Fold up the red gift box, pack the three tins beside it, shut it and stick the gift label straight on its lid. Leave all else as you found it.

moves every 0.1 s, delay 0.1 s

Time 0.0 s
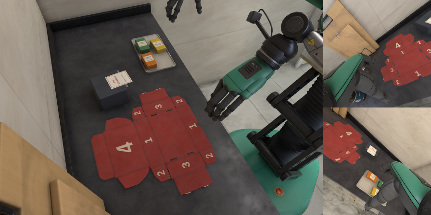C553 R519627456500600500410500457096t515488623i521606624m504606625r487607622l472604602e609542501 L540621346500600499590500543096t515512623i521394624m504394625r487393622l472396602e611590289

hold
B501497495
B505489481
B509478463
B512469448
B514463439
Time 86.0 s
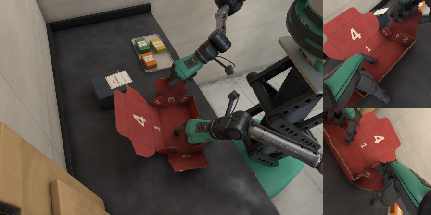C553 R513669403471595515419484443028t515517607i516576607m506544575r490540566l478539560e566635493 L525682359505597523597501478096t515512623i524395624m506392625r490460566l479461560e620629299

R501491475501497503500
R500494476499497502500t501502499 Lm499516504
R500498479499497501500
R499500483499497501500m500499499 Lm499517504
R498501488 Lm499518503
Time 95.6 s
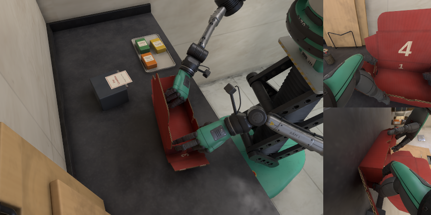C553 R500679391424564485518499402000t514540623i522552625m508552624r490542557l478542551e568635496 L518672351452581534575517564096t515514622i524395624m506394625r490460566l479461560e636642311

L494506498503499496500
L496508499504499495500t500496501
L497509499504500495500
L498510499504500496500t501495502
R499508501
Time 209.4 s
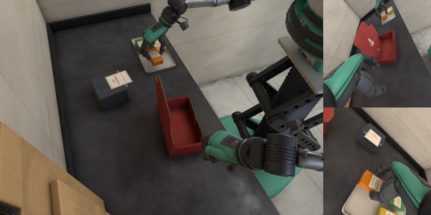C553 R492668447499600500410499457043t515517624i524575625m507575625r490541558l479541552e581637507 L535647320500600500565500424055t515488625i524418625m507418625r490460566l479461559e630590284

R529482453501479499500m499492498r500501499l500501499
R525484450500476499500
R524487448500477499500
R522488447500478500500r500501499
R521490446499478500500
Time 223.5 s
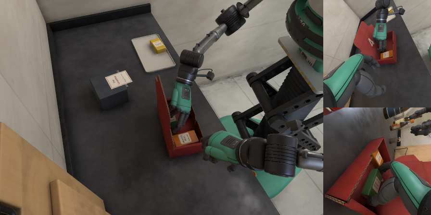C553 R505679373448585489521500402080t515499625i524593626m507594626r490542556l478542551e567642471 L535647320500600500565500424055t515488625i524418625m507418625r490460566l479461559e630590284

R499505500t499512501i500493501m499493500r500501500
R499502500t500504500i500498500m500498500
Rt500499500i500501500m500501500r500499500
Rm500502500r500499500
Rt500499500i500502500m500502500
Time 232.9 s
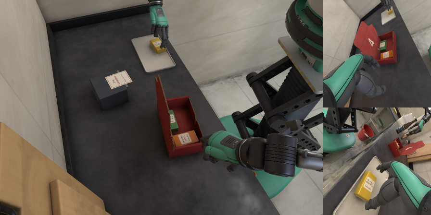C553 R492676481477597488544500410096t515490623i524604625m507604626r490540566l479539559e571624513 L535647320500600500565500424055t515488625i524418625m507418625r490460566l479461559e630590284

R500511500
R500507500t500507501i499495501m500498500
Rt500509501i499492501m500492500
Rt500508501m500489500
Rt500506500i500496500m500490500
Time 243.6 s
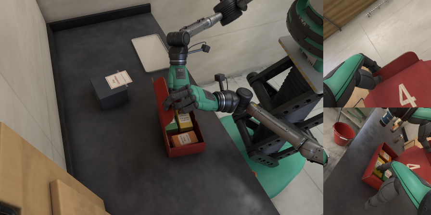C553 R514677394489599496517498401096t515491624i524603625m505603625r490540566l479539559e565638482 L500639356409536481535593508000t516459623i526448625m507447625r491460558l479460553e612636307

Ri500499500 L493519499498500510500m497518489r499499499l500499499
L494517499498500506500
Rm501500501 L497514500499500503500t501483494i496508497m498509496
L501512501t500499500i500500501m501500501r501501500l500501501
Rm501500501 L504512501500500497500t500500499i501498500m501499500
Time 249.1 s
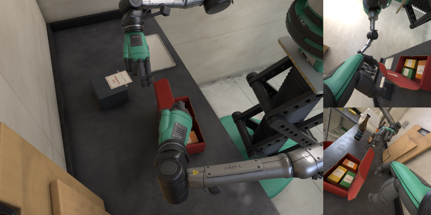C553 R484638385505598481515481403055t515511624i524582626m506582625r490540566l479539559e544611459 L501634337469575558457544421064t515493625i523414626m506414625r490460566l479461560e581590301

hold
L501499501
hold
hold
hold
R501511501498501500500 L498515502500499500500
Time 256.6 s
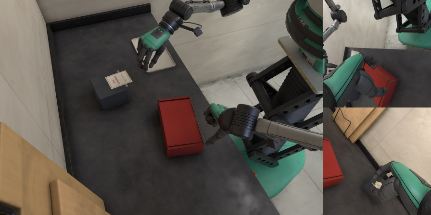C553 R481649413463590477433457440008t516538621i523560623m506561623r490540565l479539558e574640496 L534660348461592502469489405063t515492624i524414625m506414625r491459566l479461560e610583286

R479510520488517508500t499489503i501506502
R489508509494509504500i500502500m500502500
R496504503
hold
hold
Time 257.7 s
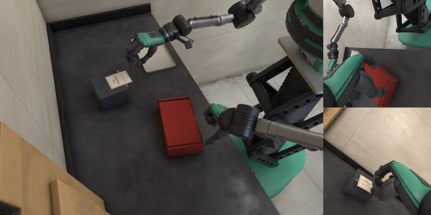C553 R472657420438572468437430466024t515527624i524566626m506567625r490540566l479539560e588650489 L534660348461592502469489405063t515492624i524414625m506414625r491459566l479461560e610583286

R497530499488499523500
R493525496490500519500
R489516493494500512500
R486507491
R485500492
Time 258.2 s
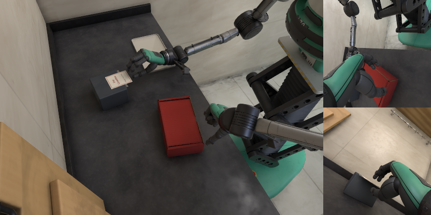C553 R467668418420542458463409480024t515527624i524566626m506567625r490540566l479539560e587653478 L534660348461592502469489405063t515492624i524414625m506414625r491459566l479461560e610583286

R487499493t500503500i500497500m500498500
Rt500506500i500495500m500496500
R498500499i500494500m500496500
Rt500505500i500494500m500495500
Rt500504500i500494500m500495500
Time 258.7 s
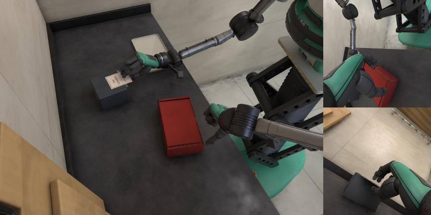C553 R463668416420542458463409480014t515533624i524561626m506563625r490540566l479539560e584652476 L534660348461592502469489405063t515492624i524414625m506414625r491459566l479461560e610583286

Rt500504500i500494500m500495500
Rt500504500i500494500m500495500
Rt500504500i500494500m500495500
Rt500504500i500498499m500495500
Rt500499500m500495500
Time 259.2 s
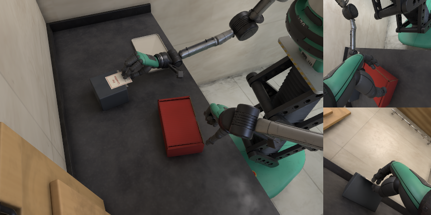C553 R463668416420542458463409480002t515537625i524554627m506555625r490540566l479539560e584652476 L534660348461592502469489405063t515492624i524414625m506414625r491459566l479461560e610583286

Rt500504498i499494498m500499499
Rt501511496i498491497m500497497r500500498l500500498
Rt502518494i497489497m499494496r500500497l501500497
Rt502517494i497489496
Rt501514495r500500497l501501497
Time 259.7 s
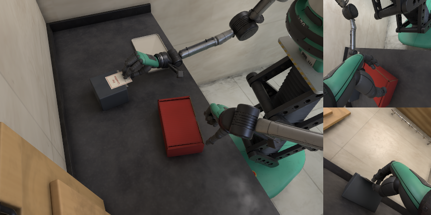C553 R463667416420542457463409480000t515541624i524553626m506553624r490540564l479539558e584652476 L534659348461592502469489405063t515492624i524414625m506414625r491459566l479461560e610583286

R502501502m500494497r500500497
R505500503l500500498
R510498506r500500497l500500498
R515495508
R518486510i496488495r500501497l500501498
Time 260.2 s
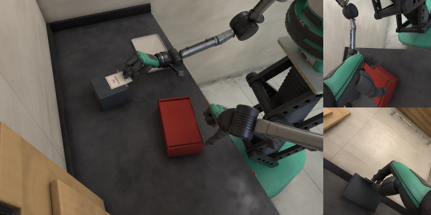C553 R465667417420542458463409480000t515541624i525552626m506553624r490540560l479540554e587653478 L534660348461592502469489405063t515492624i524414625m506414625r491459566l479461560e610583286

R516478508
R514471507
R511470506t502513495i497491497r500501498l500501498
R507479504
R503492501
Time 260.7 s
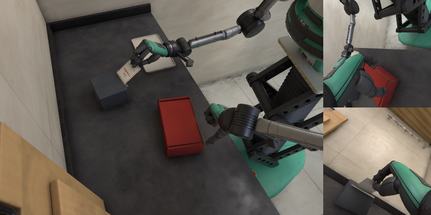C553 R473655421420543458463410479000t515541624i523551626m506553624r490541557l478541552e594653485 L534660348461592502469489405063t515492624i524414625m506414625r491459566l479461560e610583286

Ri498490496r499501499
hold
Rt503512496i498492497m499495498r500501500
Rt502509497i498494498m500497499r500501500e498498503
Rt502507498i499495498m500498499e496497507
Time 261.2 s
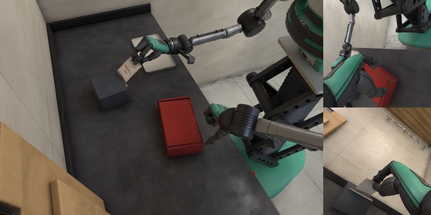C553 R473654421420542458463409480000t515541624i523551626m506553625r490542556l478542551e594653485 L534660348461592502469489405063t515492624i524414625m506414625r491459566l479461560e610583286

Rt502505498i499496498e495496509
Ri500497499e495496509
Rt502505499i500500499r500500501l501500501e495495509
Rt502505499i500501500e494495510
Rt502504499m500498499r500499502l501499502e493494511
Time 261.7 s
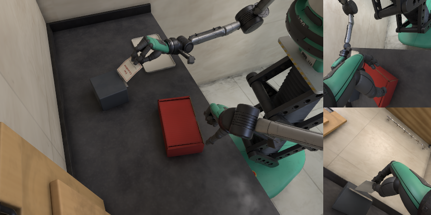C553 R473654421420542458463409480000t514539624i524549625m506554625r490543557l478542551e592651490 L534659348461592502469489405063t515492624i524414625m506414625r491459566l479461560e610583286

Ri500501500e492493512
R500499500r500499502l500499502e490491514
Re489489515
R500499499e487487516
Ri501502500r500500501e485485517
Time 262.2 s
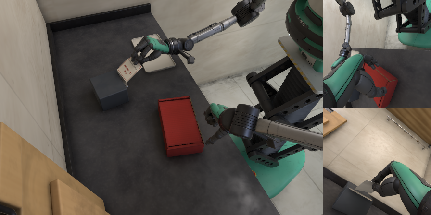C553 R473654421420542458463409480000t514539624i523549625m507554625r490542559l478540554e586646497 L534659348461592502469489405063t515492624i524414625m506414625r491459566l479461560e610583286

Re483482518
R500499500l501500501e482480517
Re481478515
Re480477514
R502499499e483480511 L499499501500499499500t500495500i500504500m501503500
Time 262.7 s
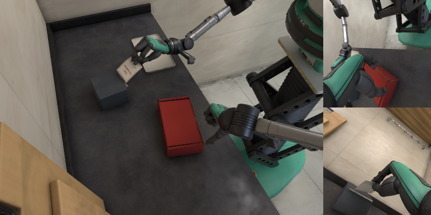C553 R473654421420542458463409480000t515539624i524549625m507554625r490542560l479540555e577635506 L534659348461592502469489405063t515492624i524414625m506414625r491459566l479461560e610583286

R509496491500501500500e493492503 L494497502500495497500t500494500i500510500m501509500
R518492480499504500500e503506495 L487494503500488494500t500494500i500511500m500511500
R528493468500507500500e508517486 L478493504499479490500t500495500i499505500m500505500
R535495461500508500500e510523478 L470494505499473487500t500496500i499503500m500504500
R538497458500508500500e511524472 L463495506498471486500t500496500
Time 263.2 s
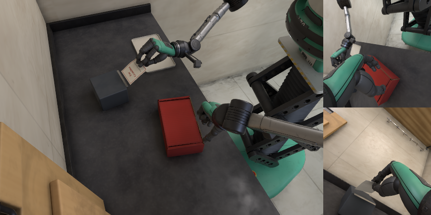C553 R482651411417542464461409482000t515539624i524549625m507554625r490542560l479540555e578639502 L528658349472596494490491401046t515485624i524424625m506424625r491459566l479461560e600580289

R538500457500508500500e511524468 L459497507498471486500t500496500i500502500
R538502457500507500500e511523464 L458500507498471487500i500502500m500502500r500500499l500500499
R538504458500507500500e512522461 L461502507499472487500t500497500i500503500m500502500r499500497l500500497
R538504458500507500500e513519458 L469505505499478490500t500499500i500501500m500501500r499500500l501500500
R538507457500507500500e515517455 L478507503499486494500i500499500m500499500r500500501l500500501
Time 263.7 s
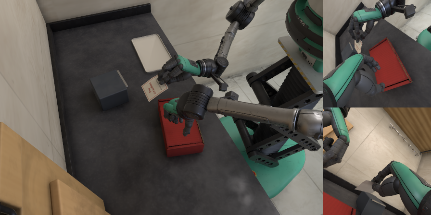C553 R502652389413543476459410488000t515539624i524549625m507554625r490542560l479540555e584650483 L508657352503599485537485408038t515480624i523427625m506427625r490460565l478461558e581576302

R537508457500507501500e516513452 L489505501
R536510460500508500500e516510453
R529511468500506500500
R520514478500503500500 L501500500500500500500
R509518489
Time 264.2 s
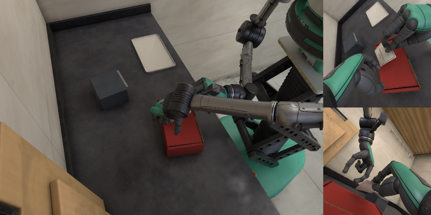C553 R519657370410542487458409493000t515539624i524549625m507554625r490542560l479540555e591655461 L504659353508598485544483412039t516480624i523426625m506426625r490459566l478461560e578577304

R503521497
R501519500
R501514501
R501507500
hold
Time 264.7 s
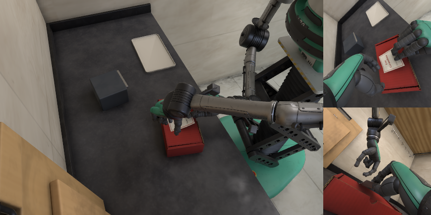C553 R521666368410542487458409494000t515539624i524549625m507554625r490542560l479540555e592655460 L504659353508598485544482412039t516480624i523426625m506426625r490459566l478461560e578577304

R500500500
hold
R499500500500501500500
R499499498500504500500 L500499500
R499499496500507500500 L500499500500499500500
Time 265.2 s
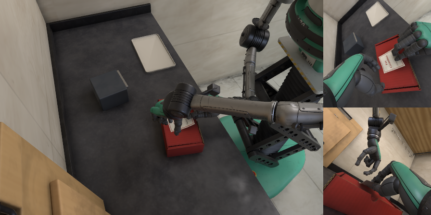C553 R521666368410542488458409494000t515539624i524549625m507554625r490542560l479540555e593655458 L504659353508598485544482412039t516480624i523426625m506426625r490459566l478461560e578577304

R499500496500508500500e498496481 L500500501
R498500497500508500500e495495483 L501502502
hold
R500500499
hold
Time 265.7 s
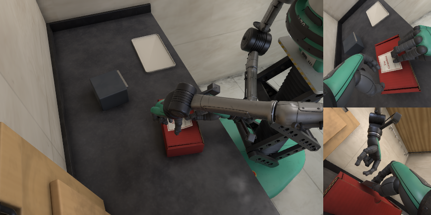C553 R520666367409542498458409499000t515539624i524549625m507554625r490542560l479540555e592654452 L504660353509598485545482412039t516480624i523426625m506426625r490459566l478461560e578576304

hold
hold
L500501501
R502499500500501500500 L503505506
R503499499e497499497 L505511512
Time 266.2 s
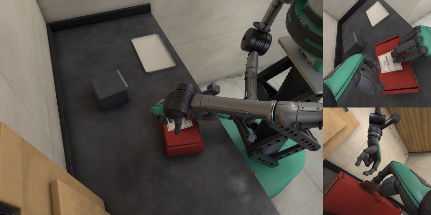C553 R520666367409542498458409499000t515539624i524549625m507554625r490542560l479540555e592654451 L505660354508598485545483412039t516480624i523426625m506426625r490459566l478461560e578577305

R502500499500501500500e496498498 L506515515
L506516515
L504513510
L502510504
L501508500
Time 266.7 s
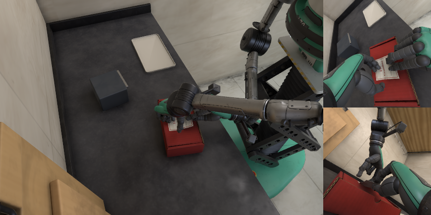C553 R521666367409542499458409499000t515539624i524550625m507553624r490542560l479540555e591653451 L507667360508598485545483412039t516480624i523427625m506426625r490459566l478461560e575579307

Rt502503499i500501500m499500500 L500507499
Rt500501499i500500501m500501500 L501507498i501498501
Rt499500500 Li501497501m500497501
Rt499499500i500501500m501502500 L501506498i501496501
Rt500498500i500502500m500503500 Li501495501
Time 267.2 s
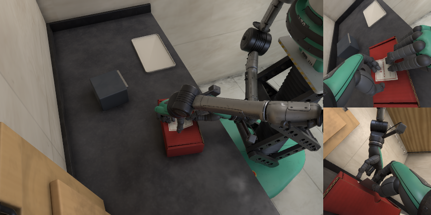C553 R521666367409542499458409499000t515537624i524551626m507554624r490542560l479540555e591653451 L507668361507599486545484412037t516480624i524428625m506427624r490459566l478461560e575579307

Rt500498500i500502501m500504501 Lm500496502
Rt500495500i500507501m500506501r500500501l500500501 Li501494501
Rt500491500i500514501m500508501r500499503l500500502
Rt501491499i499509499m500505500r500498503 Li501493501m499495502
Rt501492499i500508499m500503500r500499503l500500502
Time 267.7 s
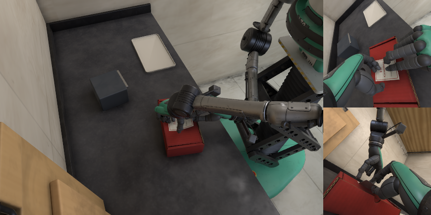C553 R521666367409542499458409499019t514528624i524562627m507562625r490541563l479540556e591653451 L507668360507599486545484412037t516480624i524428625m506427624r490459566l478461560e575579307

Ri500502498r500500502l500500502 Li501492501
Ri500500499r500500502 Lm500494502
Rt501498500r500500502
R502501500l500499501 Li501491502m500494503
R504501500t500498501e496500501 Lm500494503
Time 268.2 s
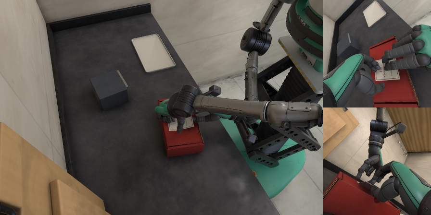C553 R521666367409542499458409499021t515527623i524563625m507563625r490540566l478540558e591653451 L507668360507599486545484412038t516480624i524428625m506427625r490459566l478461560e575579307

R507501499t500498501e494499502 Li501491501
R509500499m500499500l501500501e496499502 Li501490501m500493503
R513500499t500502500i500501500m500501500e499500502
R517499499t499500500i500503500m500503500e500500502
R519497500e498500503 Li501490500m500492502
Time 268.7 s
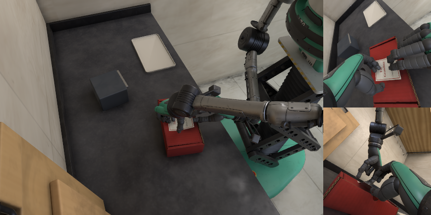C553 R526666367409542499458409499022t516528624i524564625m507564625r490540566l479539560e589653452 L507667360507599486545484412039t516480624i524426626m506426626r490459566l478461560e576579306

R517497501e495499502 Li501491500
R510499500e496499501
R503500500
hold
Li501493501m500492502
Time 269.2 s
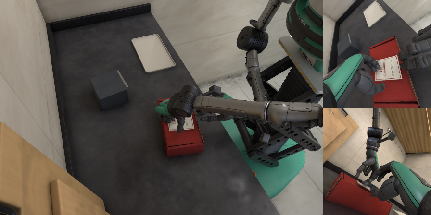C553 R531665367409542499458409499024t515527624i524566625m507566625r490540566l479539560e588653453 L507667360507599486545484412040t516480624i524424625m506426625r490459566l478461560e576579306

hold
Li501494501
R498501500
R497501500
Lm501492502
Li500495500
hold
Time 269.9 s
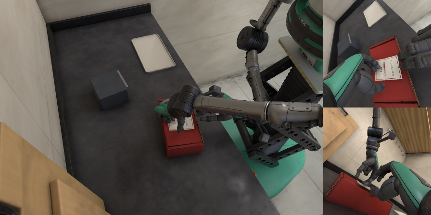C553 R531665367409542499458409499024t515527624i524566625m507566625r490540566l479539560e588652452 L507667360507599486545484412040t516480624i524425625m506426625r490459566l478461560e576579306

hold
R501495509500497496500t500495500i500505500m500506500 L501507499499498499500
R502488519501493491500t500490500i500510500m500510500 L501507499499496499500i500496501
R501482531501490487500 L501507500499495498500
R500478538501490484500e494497557 L502507500499495498500i500497501m500492502
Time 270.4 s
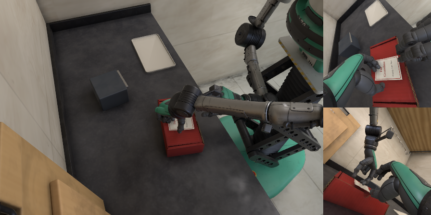C553 R532661374415552492448415494040t515519624i524575625m507574625r490540566l479539560e587654466 L507668360508599487549484414040t516480624i524424625m507425625r490459566l478461560e576578306

R498477541502493484500e495494551 L502507500498495499500
R495478540502497485500e497492542 L502507500498496499500
R493480540502500485500e499492535 L501507499499497498500i500497501
R491481540503501486500e498490531 L501507499499499498500m500493502
R492485534502501488500
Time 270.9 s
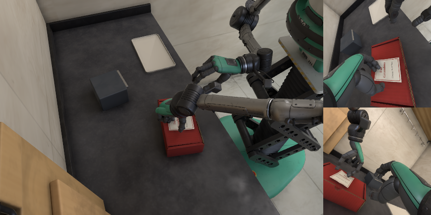C553 R530651396434574489427433488044t515517624i524576625m507576625r490540566l479539560e585649488 L507667361509599487554484418040t516480624i524425626m506425625r490459566l478461560e576577306

R494489525502500491500
R497494513501500495500
Lm500494502
hold
Li500497500
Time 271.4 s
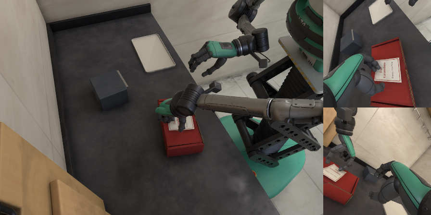C553 R529648402441580490421440487044t515517624i524576625m507576625r490540566l479539560e585647493 L507667361509599487554484418040t516480624i524425626m506425625r490459566l478461560e576577306

hold
L502505501499503499500m501495502
L502503504499506499500
L503503508499505498500
L503503508i501498500
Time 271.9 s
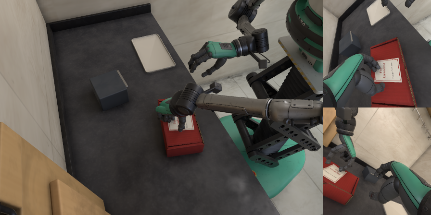C553 R529648402441580490421440487044t515517624i524576625m507576625r490540566l479539560e585647493 L507667362508599486550484415040t516480624i523424626m506426625r490459566l478461560e575577307

L504503498
L505503486i501499500
L506503478i500501500
L509505477i500502500m500500501
L515505484i499502500m499502501
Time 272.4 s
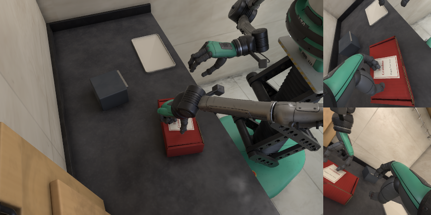C553 R529648402441580490421440487044t515517624i524576625m507576625r490540566l479539560e585647493 L510667357508599486549484415043t516480624i524424626m507420626r490459566l478461560e579577303

L521505492m499503501
L525505498i500501500m499504501
L525504502m500503500
L518504508e506502495
L510503515m501500500e498503501
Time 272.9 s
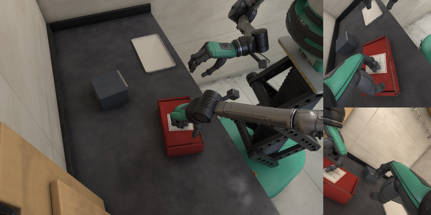C553 R529648402441580490421440487044t515517624i524576625m507576625r490540566l479539560e585647493 L520668357508599486550484415039t516480624i524426625m506427626r490459566l478461560e585576299

L504502521
L499501523i500499500m501497501
L492501519
L487501512m500496501
L486501501i500498500m500495501
